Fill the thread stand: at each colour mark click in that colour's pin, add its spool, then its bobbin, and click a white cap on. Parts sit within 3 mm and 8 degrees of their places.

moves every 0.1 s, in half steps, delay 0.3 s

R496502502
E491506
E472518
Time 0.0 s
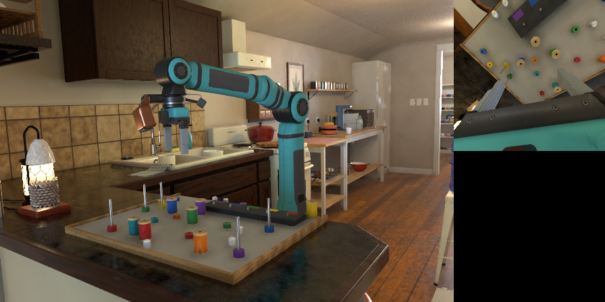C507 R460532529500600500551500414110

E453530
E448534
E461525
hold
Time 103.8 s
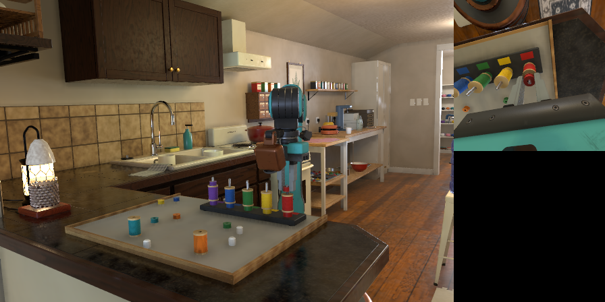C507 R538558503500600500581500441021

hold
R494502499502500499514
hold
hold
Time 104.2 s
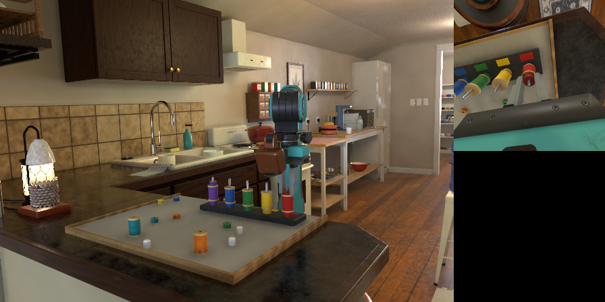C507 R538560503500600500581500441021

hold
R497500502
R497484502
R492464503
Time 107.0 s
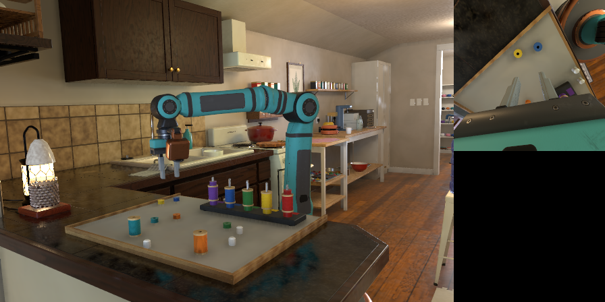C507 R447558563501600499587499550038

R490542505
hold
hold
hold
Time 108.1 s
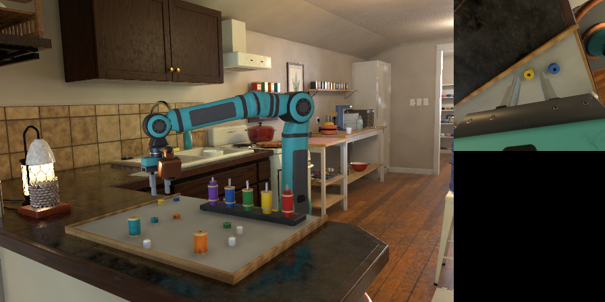C507 R439572568501600500584499555038

R497520501500498500500
R496538499
R497546498
R497540498
R498526499
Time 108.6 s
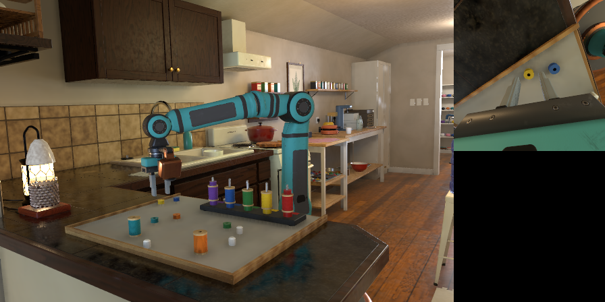C507 R439573568500600500584500555038

R497516501500500500461
hold
hold
hold
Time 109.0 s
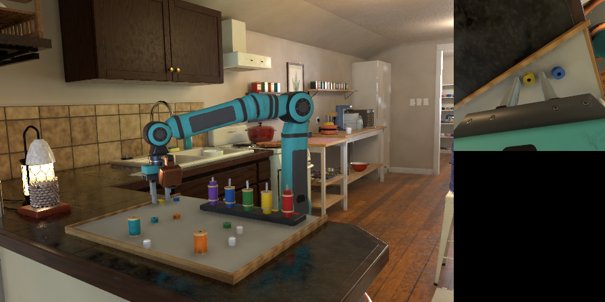C507 R439579567500600500583499555038

R497502501
R497488501
R497466501
R502430497500502500500
R510402492500504500500
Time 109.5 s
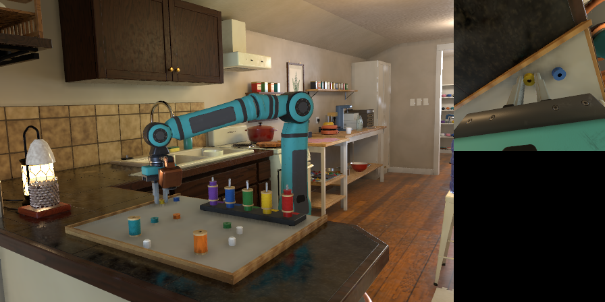C507 R439579568500600500583500555021

R532390478500510500500
R555394464500516500500
R577412449500524500500
R595432438500532500500
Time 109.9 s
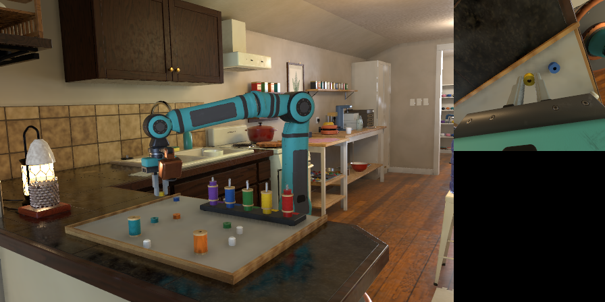C507 R440570567500600500584500555021

R604454432498540499500
R612468428498546499500
R614480427499552497500
R615488426499554497500
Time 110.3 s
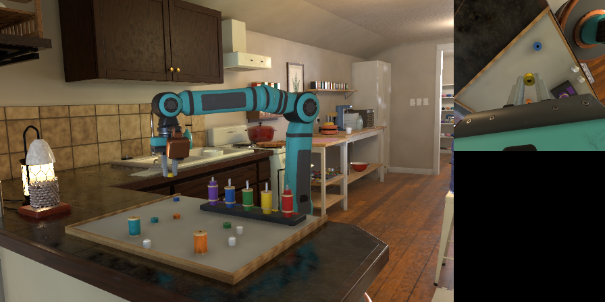C507 R451554560499600501590500544021

R616494423499558498500
R616496423498560500500
R616496423498560500500
R617498425498560498500
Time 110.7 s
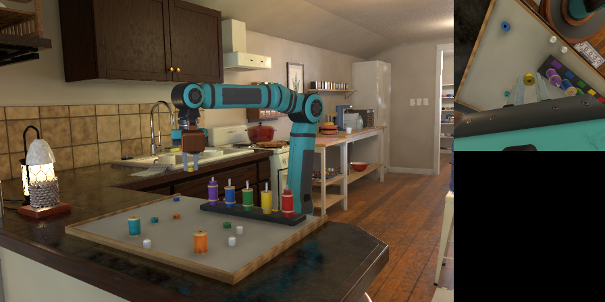C507 R468549549499600501598500522021

R617498425498558498500
R618498424500556498500
R617496424500552498500
R616498423499548498500
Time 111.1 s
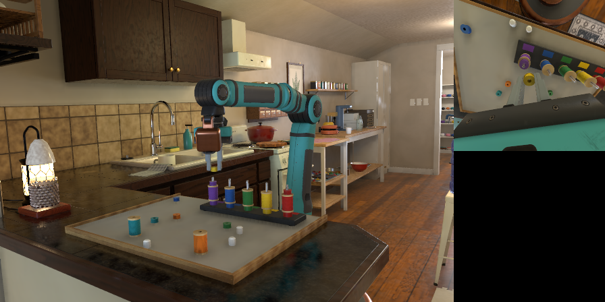C507 R487547537499600501599501488021

R610502426499542498500
R601508434499534498500
R576516451499524498500
R547522470
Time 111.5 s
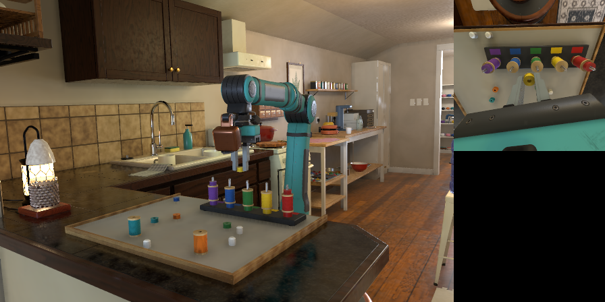C507 R509546523499600501589501455021

R521520485
R505514494499502498500
hold
hold
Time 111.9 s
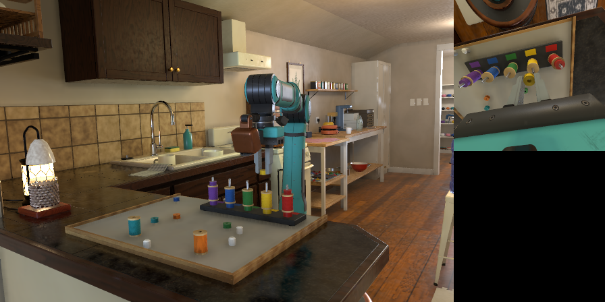C507 R523547514499600501581501442021

hold
hold
hold
hold
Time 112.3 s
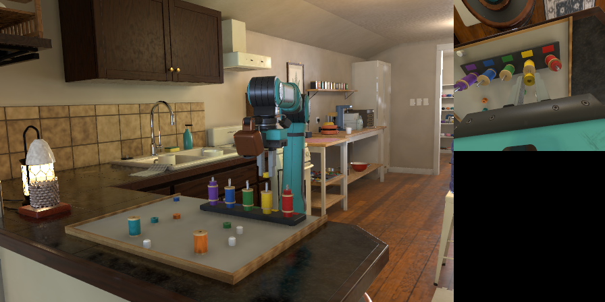C507 R525549513500600500581500441021

R493502500
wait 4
R496514501
R496526501
R497534500
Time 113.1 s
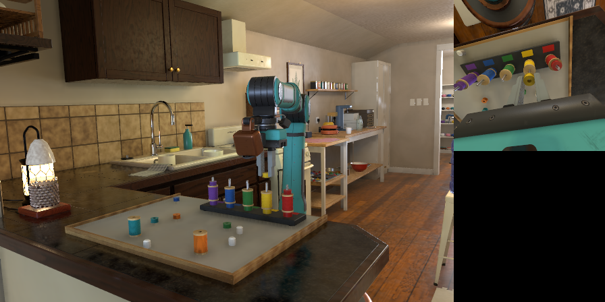C507 R525549513500600500581500441021

R496534498
R496536498
R496538501
R496538501
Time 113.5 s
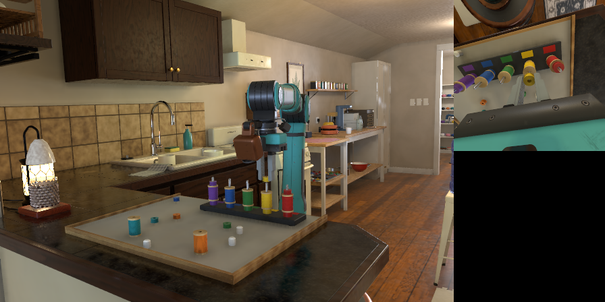C507 R525552513500600500581500441021

R496530501
R496520501
hold
hold
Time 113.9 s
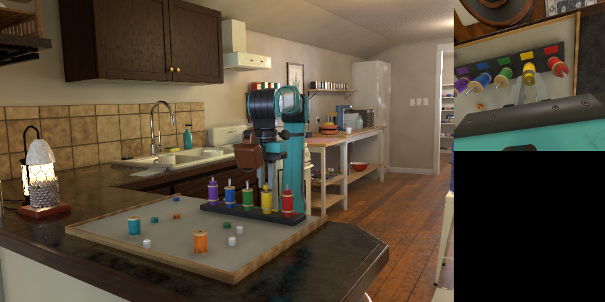C507 R525558513500600500581500441021

R496504501500500500515
hold
hold
hold
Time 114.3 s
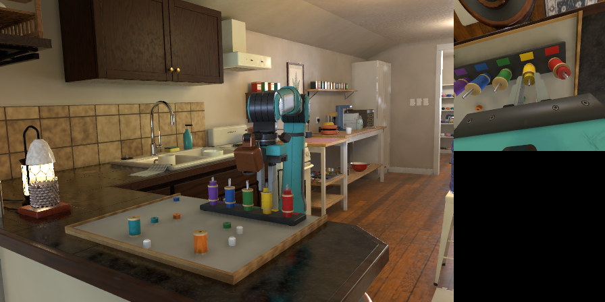C507 R525559513500600500581500441021

R496500501
R496488501
R493472498
R478462491
R461466481
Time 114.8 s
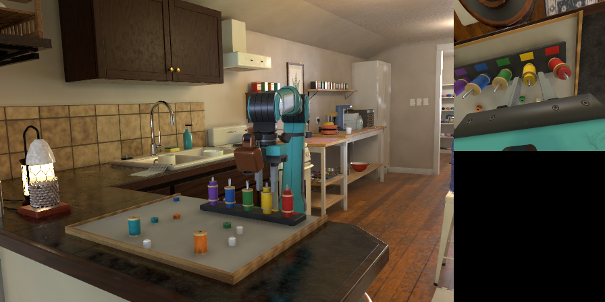C507 R525559513500600500581500441036

R436496467
R417532454500500500503
R405562448
R402576448
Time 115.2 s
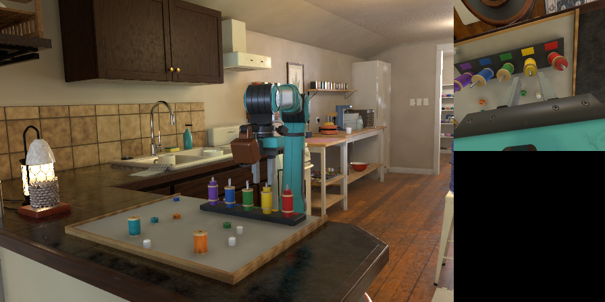C507 R521554511500600500581500441036

R407578452
R416572457
R435558469500500500500
R452542478
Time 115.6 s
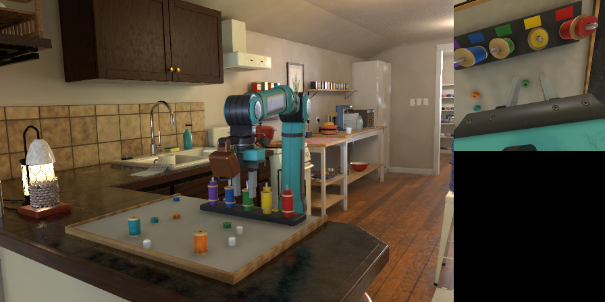C507 R509561504500600500581500441039

R473524490
hold
hold
R496502501
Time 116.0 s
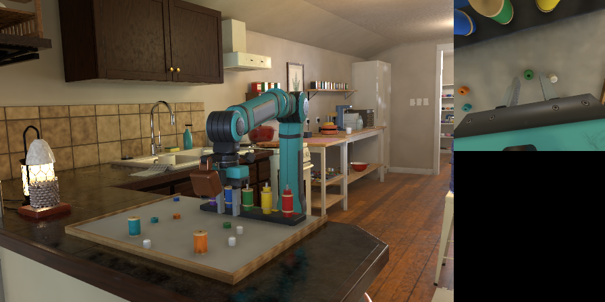C507 R497572497500600500581500441039

hold
hold
R496522498
R496538501
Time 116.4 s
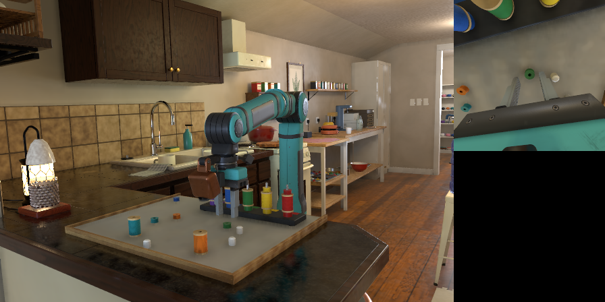C507 R496572497500600500581500441039

R496546501
R496540501
R497526500
R497514500
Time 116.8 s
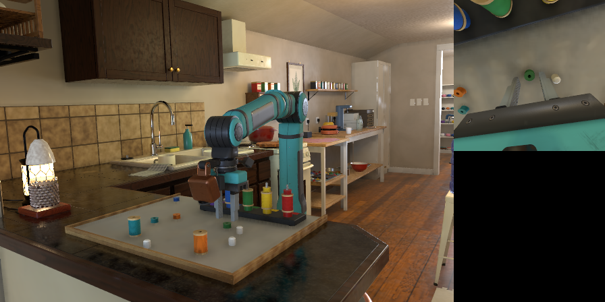C507 R496575497500600500581500441039

hold
hold
R496504501500500500461
hold
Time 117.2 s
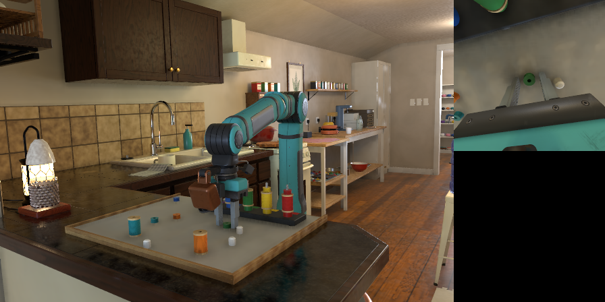C507 R496579497500600500581500441039

hold
hold
R497496502
R497482502
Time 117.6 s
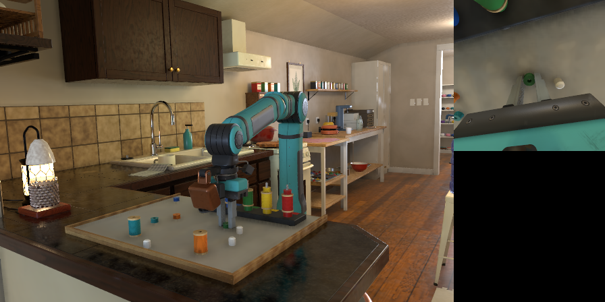C507 R496579497500600500581500441022

R502456509
R511426522
R521408542
R533404562
R541408576
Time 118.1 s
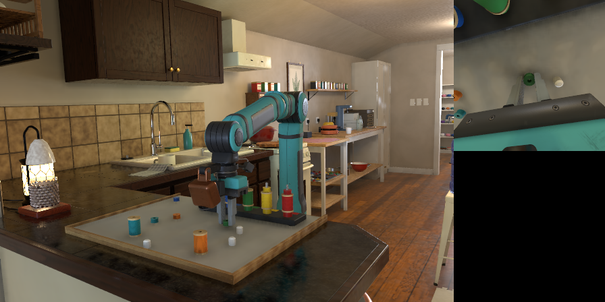C507 R496577497500600500581500441022

R547416584
R547426584
R544438580
R536458565
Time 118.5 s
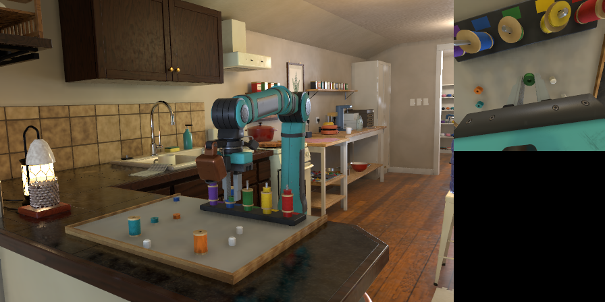C507 R501561506499600500581500441022

R524482547
R513500528
R504508512
hold
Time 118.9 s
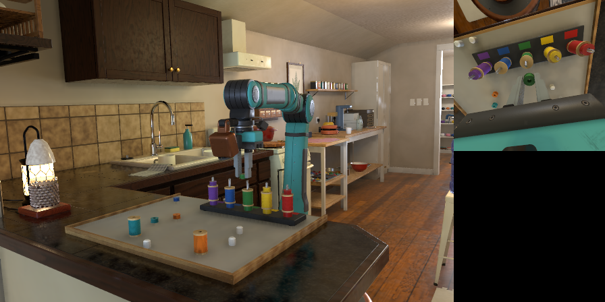C507 R509549519499600500581500441022

hold
hold
hold
hold
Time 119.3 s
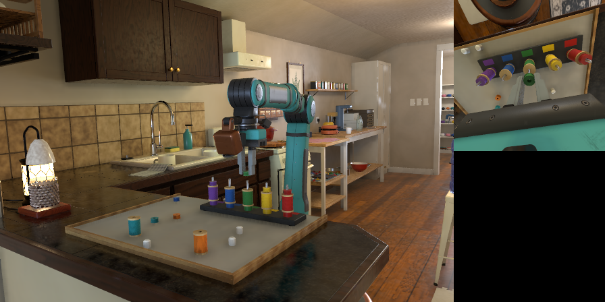C507 R511549522500600500581500441022

R496514501
R496524501
R496532501
R496534501
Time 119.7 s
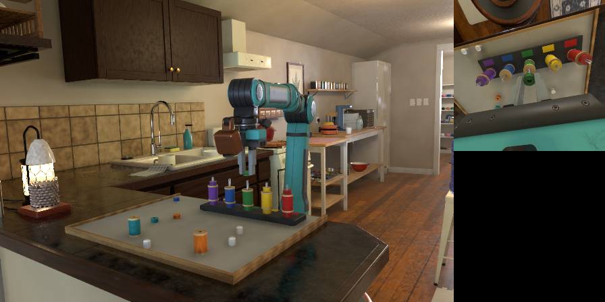C507 R512549523500600500581500441022

R497536500
R497540500
R497538500
R494532499
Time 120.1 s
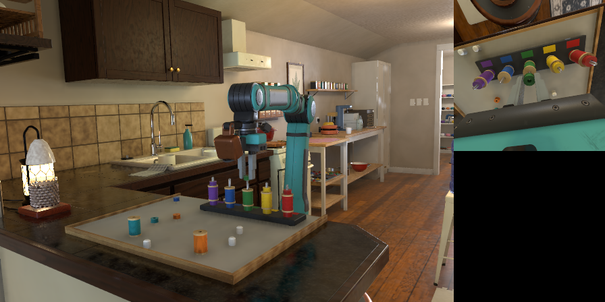C507 R512553523500600500581500441022

R496520501
hold
hold
hold
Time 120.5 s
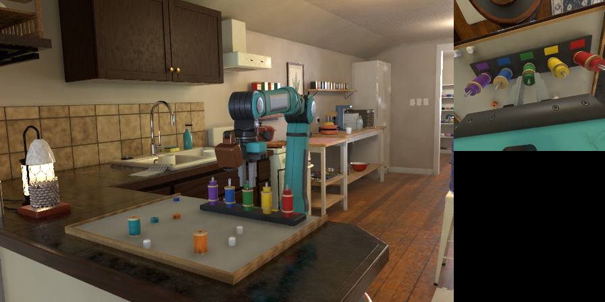C507 R512558522500600500581500441022

hold
R494504499499500498514
hold
hold
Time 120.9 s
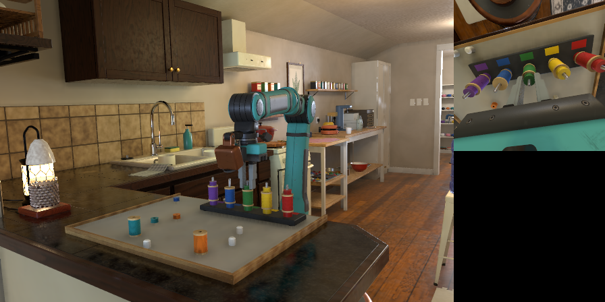C507 R512559523500600500581500441022

hold
R498494501
R497476502
R490450507
R476424518
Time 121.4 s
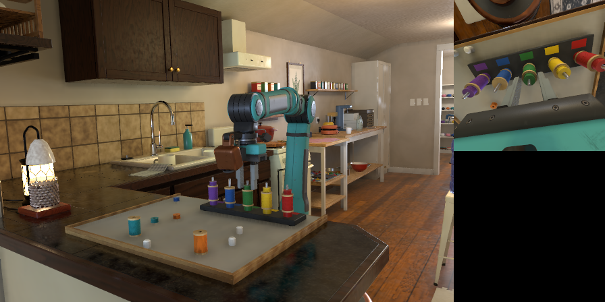C507 R511560522500600499581500441036

R453420537
R426438562
R403468581
R392496592
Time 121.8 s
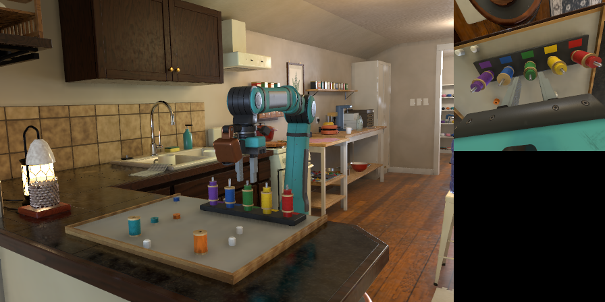C507 R511555523500600499581500441036

R388516595
R388530595503500500500
R388534595503500500503
R388538595
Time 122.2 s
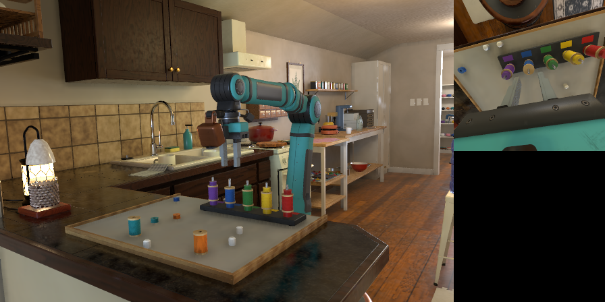C507 R498544535500600499580499441036

R390540594
R390546594
R393552591
R394560589
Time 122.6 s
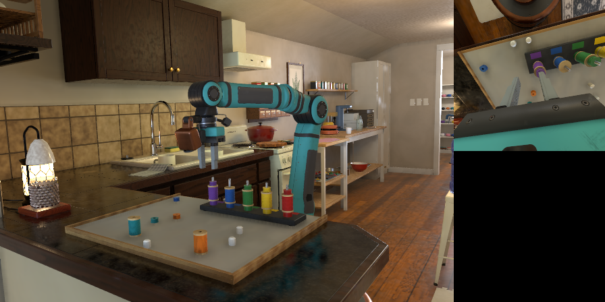C507 R480549550501600499580499441039

R404572581
R417586569
R440588550
R464576529
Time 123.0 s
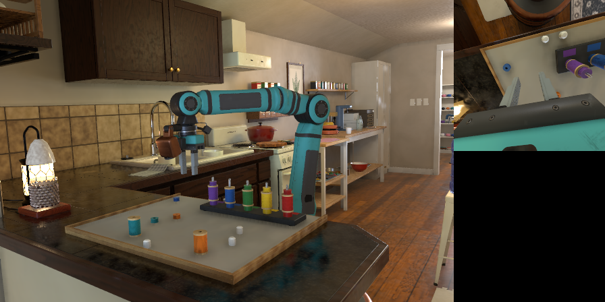C507 R463556566501600499580499441039

R482554513
R494532505
hold
hold
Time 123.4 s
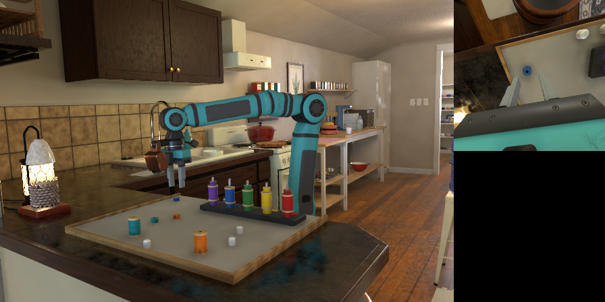C507 R452567575501600499580499441039

hold
hold
hold
hold
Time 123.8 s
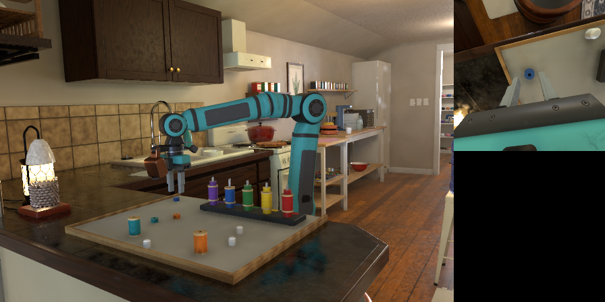C507 R451572576500600500580500441039

hold
hold
R497520500
R497538500
R497546500
R497540500
R497526500
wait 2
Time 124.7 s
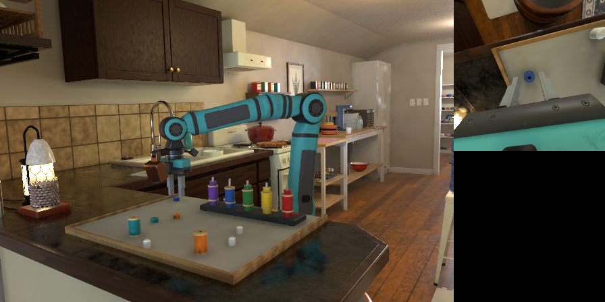C507 R451576576500600500580500441039

hold
R497504500500500500461
hold
hold
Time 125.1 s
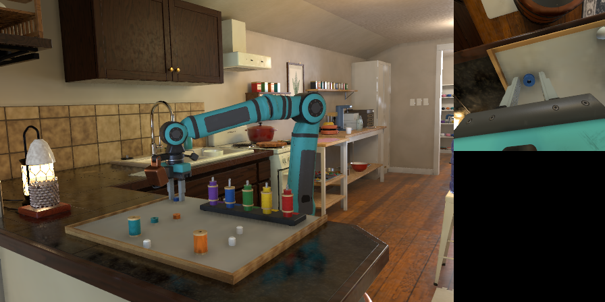C507 R451579575500600500580500441039

hold
R497496500
R497480500
R508458491
R527436475
